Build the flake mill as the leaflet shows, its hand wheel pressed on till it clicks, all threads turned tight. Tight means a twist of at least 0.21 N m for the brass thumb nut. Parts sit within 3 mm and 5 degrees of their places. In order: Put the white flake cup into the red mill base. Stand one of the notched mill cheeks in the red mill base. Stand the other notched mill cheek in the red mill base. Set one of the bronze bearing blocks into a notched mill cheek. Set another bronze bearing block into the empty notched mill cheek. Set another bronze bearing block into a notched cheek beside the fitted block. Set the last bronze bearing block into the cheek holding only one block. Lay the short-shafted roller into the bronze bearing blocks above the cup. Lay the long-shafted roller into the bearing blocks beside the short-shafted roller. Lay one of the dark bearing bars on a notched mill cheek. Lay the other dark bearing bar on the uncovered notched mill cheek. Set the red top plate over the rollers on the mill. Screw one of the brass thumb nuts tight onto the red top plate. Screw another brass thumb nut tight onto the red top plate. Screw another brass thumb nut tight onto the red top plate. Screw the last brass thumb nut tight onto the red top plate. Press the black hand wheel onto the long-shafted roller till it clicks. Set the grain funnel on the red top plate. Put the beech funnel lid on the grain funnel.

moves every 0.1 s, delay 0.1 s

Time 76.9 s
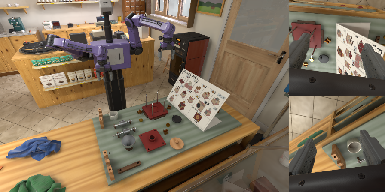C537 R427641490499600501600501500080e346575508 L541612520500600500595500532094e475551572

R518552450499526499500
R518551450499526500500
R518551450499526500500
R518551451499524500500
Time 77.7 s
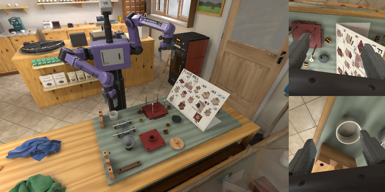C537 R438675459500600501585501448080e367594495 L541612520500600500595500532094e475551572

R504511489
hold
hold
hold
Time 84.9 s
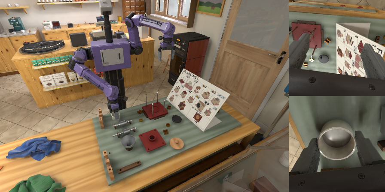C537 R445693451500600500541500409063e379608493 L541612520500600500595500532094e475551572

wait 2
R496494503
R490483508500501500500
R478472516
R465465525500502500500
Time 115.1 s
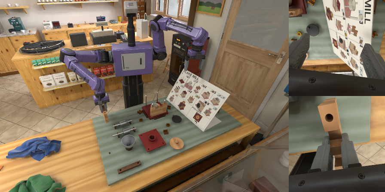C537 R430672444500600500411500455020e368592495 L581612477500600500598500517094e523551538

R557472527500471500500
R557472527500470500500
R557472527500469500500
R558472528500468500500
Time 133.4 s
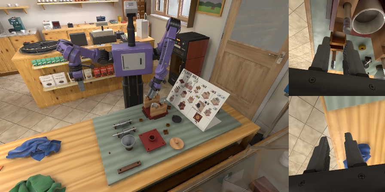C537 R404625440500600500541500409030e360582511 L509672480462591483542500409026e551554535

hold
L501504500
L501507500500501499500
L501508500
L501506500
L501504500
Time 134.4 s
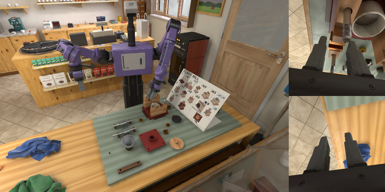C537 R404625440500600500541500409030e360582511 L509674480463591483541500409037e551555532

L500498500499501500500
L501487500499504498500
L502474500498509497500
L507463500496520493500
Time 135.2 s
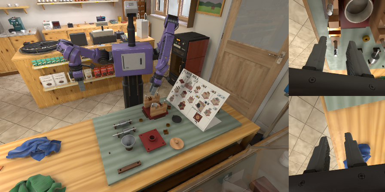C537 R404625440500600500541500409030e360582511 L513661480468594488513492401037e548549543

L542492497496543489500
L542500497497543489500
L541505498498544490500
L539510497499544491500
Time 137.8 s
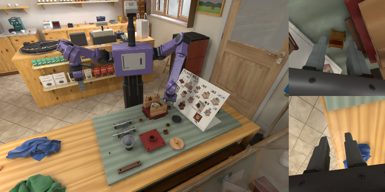C537 R404625440500600500541500409030e360582511 L548694478505598521403500524037e567576517

L500506500
L500505500500500500463
hold
L503505500500500499500
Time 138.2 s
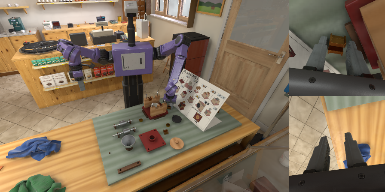C537 R403625441500600500541500409030e360582511 L548696478504598520403499524026e567578515

hold
L503503500
L503493500499496499500
L502479499498490498500
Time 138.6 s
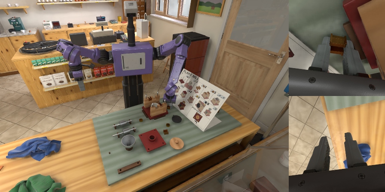C537 R403625441500600500541500409030e360582511 L548696478504598520403499525026e568578516

L500463498495479499500
L497451497492469499500
L494448497491462500500
L493450496491459501500e488465533
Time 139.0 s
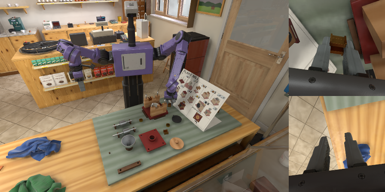C537 R404625440500600500541500409030e360582511 L548687477502599516400501506026e567571522

L492454493492459502500
L491457491493458503500
L489459490493458504500
L486461489494458506500
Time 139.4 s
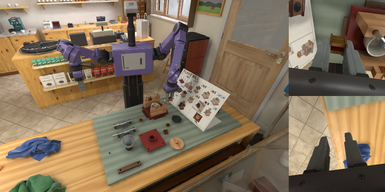C537 R404625440500600500541500409030e360582511 L546672475496600505408498460026e563560532

L482463487494459507500
L479467484495459508500
L475473480496459509500
L471479477496459510500
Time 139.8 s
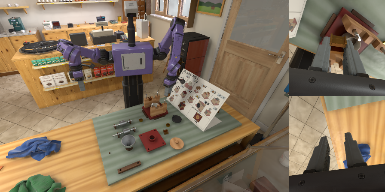C537 R404625440500600500541500409030e360582511 L540659472489599495437489423026e558553540

L467486475497459511500
L464493474497459512500e472497491
L464504474498460513500e473501484
L466516474499460514500e477506479
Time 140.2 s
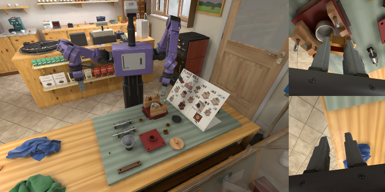C537 R404625440500600500541500409030e360582511 L530654464482597484481481404026e550551540

L473530479499461515500e486511474
L481539484500464515500e496515473
L490539492500474512500e503515475
L497532497500484507500
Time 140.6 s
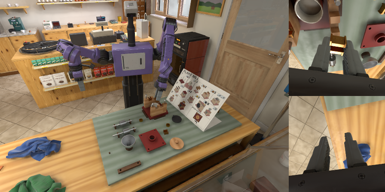C537 R404625440500600500541500409030e360582511 L520661456476594474527481406026e544554532

L500520500
hold
hold
hold
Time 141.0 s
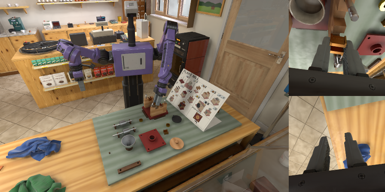C537 R404625440500600500541500409030e360582511 L519670455474592471542483411026e545557527

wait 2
L501500501
L501499502
L501500502
L500502502
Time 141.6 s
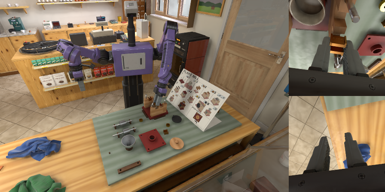C537 R404625440500600500541500409030e360582511 L519670456474592471541483411026e545557527

L501503500
L502502500
L503501498
L504500499501501499500
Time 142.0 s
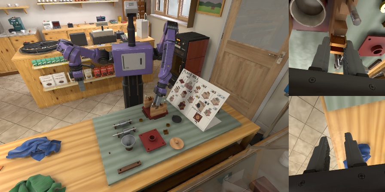C537 R404625440500600500541500409030e360582511 L520670456474592471541483411026e546557527

L503501498505501498500
L502502499509501496500
L501504498512501495500
L501505499513501495500
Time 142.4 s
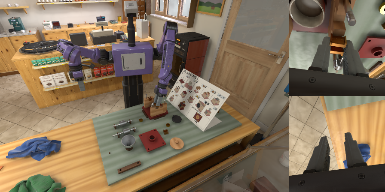C537 R404625440500600500541500409030e360582511 L520671455475594475540486409026e544558526

L500507499512500496500
L500508500511499496500
L500507500
hold
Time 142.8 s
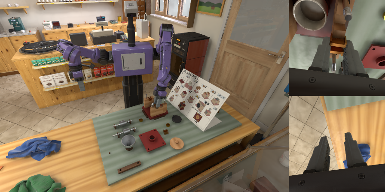C537 R404625440500600500541500409030e360582511 L520673455480597489540497408026e537561521

L500501500501500500500
hold
hold
hold
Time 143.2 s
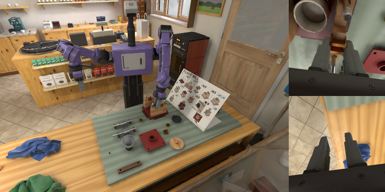C537 R404625440500600500541500409030e360582511 L520674455482598492540500408026e535562520

L499503501
L499506501500499500500
L499508501
L500506500
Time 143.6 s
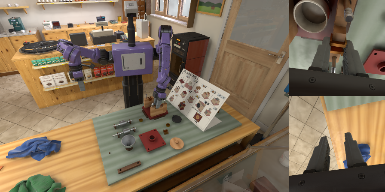C537 R404625440500600500541500409030e360582511 L520675455482598492540500408026e535562520

L500504500
L500501500500500500511
hold
hold
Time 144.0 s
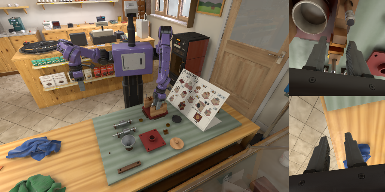C537 R404625440500600500541500409030e360582511 L520676455482598492541500409037e535563519

hold
L500498500
L500488500500502500500
L501476499499505499500
L503467491498516497500
L507466483497527495506
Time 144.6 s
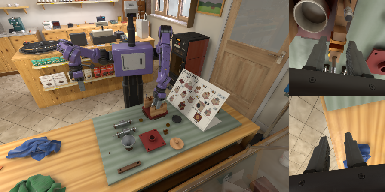C537 R404625440500600500541500409030e360582511 L520673455482598492539500408037e536561520

L510479473496536494500
L513494466496539493500e511518481
L514508463496540493500e510526474
L514513463497540493500e509530472
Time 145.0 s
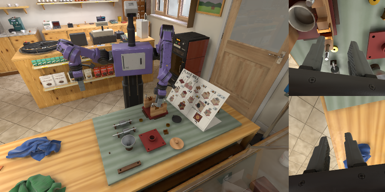C537 R404625440500600500541500409030e360582511 L522665448485599494505494400043e539562519

L513515465497541494500e510532472
L513515466497541494500e510534474
L513516467497541494500
L512516466498541494500
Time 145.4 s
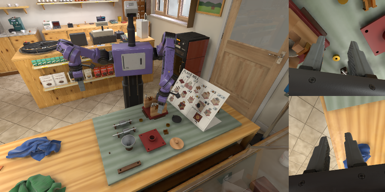C537 R404625440500600500541500409030e360582511 L527669436490599496459493409043e542573510

L513517465499541495500
L512518465499541495500
L513521465500540495500
L512525466500539495500
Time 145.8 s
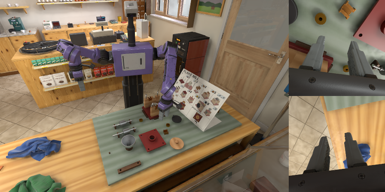C537 R404625440500600500541500409030e360582511 L531675425495600499422495437043e544587502

L510527473500534496500
L507528482500528497500
L503520491500518498500
hold
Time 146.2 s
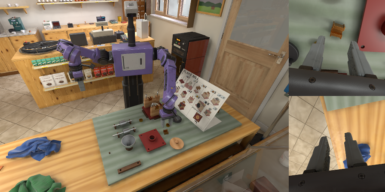C537 R404625440500600500541500409030e360582511 L534683415499600501404500473043e541607496

hold
hold
hold
L500500499
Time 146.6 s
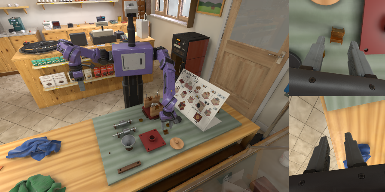C537 R404625440500600500541500409030e360582511 L534686414500600501402500481043e540611495

hold
hold
hold
L500512501
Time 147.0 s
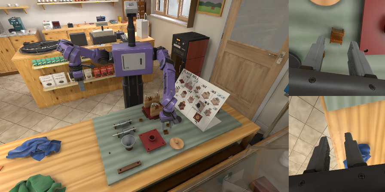C537 R404625440500600500541500409030e360582511 L534686414500600500402500481043e540611495

L500525501499499501500
L500534501
L501533500
L501524500500500500500
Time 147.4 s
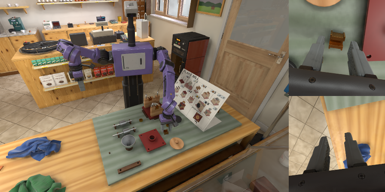C537 R404625440500600500541500409030e360582511 L534693414500600500402500480043e540615495

L500514500
L500506500
L500502500500500500460
L500501500500500500460
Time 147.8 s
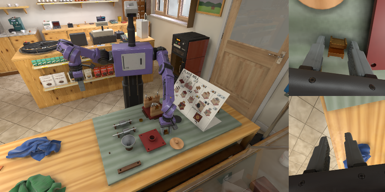C537 R404625440500600500541500409030e360582511 L534698414500600500402500480042e538621495

L500500500500500500472
hold
L500498500
L500486500500496500500
L499470502501491499500
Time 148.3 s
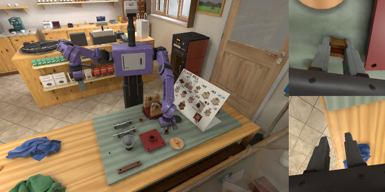C537 R404625440500600500541500409030e360582511 L534698414500600500402500480026e538621495

L498452510502481499500
L496441521504471498500
L493440535504463498500
L489446547505458497500
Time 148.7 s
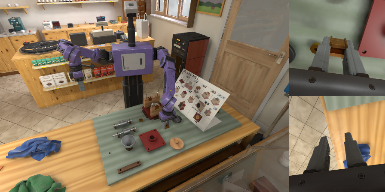C537 R404625440500600500541500409030e360582511 L534684417501600502409502459026e541607496

L487458557505456496500
L486468562506455495500
L486478565506454494500
L485485566505454494500e476449534
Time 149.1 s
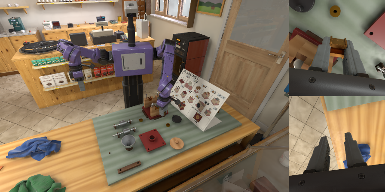C537 R404625440500600500541500409030e360582511 L529670435503600508439508421026e541581504

L485489568505454493500e471455535
L485492569504454492500e467460537
L484493571504455492500e473465538
L484494572504456491500e483469538
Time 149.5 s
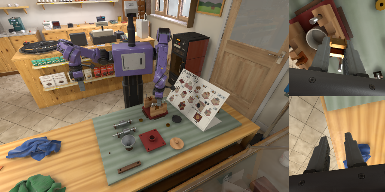C537 R404625440500600500541500409030e360582511 L525666457505599514486514402026e532565516

L483498572504459491500e491474535
L485503567504463492500e497480530
L489512549503474494500e498490516
L493518528502484497500
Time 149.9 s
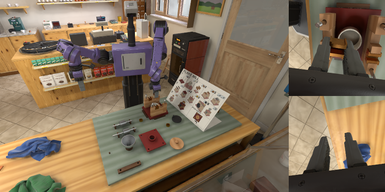C537 R404625440500600500541500409030e360582511 L520666479507598520532516407026e528556528

L496516511
hold
L500503501
hold
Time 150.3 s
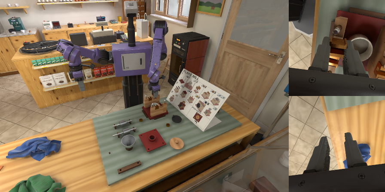C537 R404625440500600500541500409030e360582511 L519671484507597522541517410026e527556528

hold
hold
L500503500500501499500
L500505500
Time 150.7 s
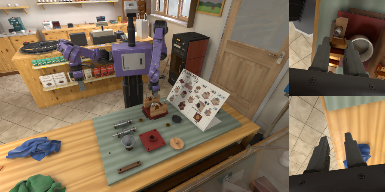C537 R404625440500600500541500409030e360582511 L519671484507597522541517410026e527556528

L499505500
L498503501e505501496
L497501502e508501497
L496501502499500501500e509499499
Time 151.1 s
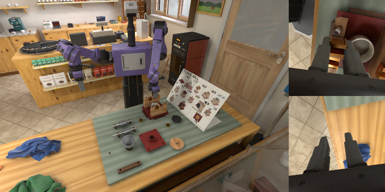C537 R404625440500600500541500409030e360582511 L518672484508597522540517410026e527556528

L497501502495501502500e508496505
L498502501491501503500
L499503502488501505500
L500504502487501505500
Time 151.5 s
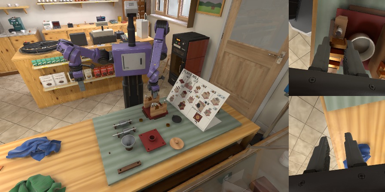C537 R404625440500600500541500409030e360582511 L518673485506599515540512409026e529555529

L500506501488501505500
L501508501490500504500
hold
L501504501497500501500
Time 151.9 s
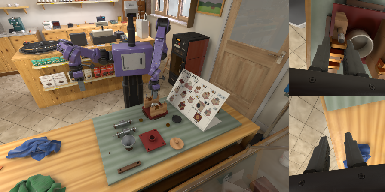C537 R404625440500600500541500409030e360582511 L518675485501600502539501408026e532553532

hold
hold
hold
L501503500500499500500
L501507500
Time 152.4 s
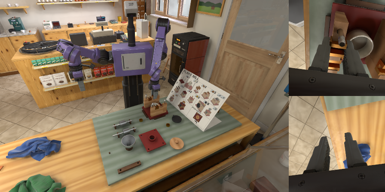C537 R404625440500600500541500409030e360582511 L518676485500600500539500408026e532553533

L501508500
L501506500
hold
L500501500500500500511
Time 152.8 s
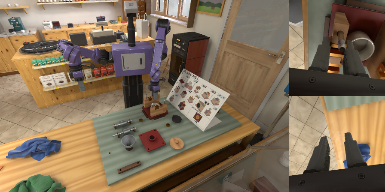C537 R404625440500600500541500409030e360582511 L518678485500600500540500408026e531554531

hold
hold
hold
L500498500
L500486500
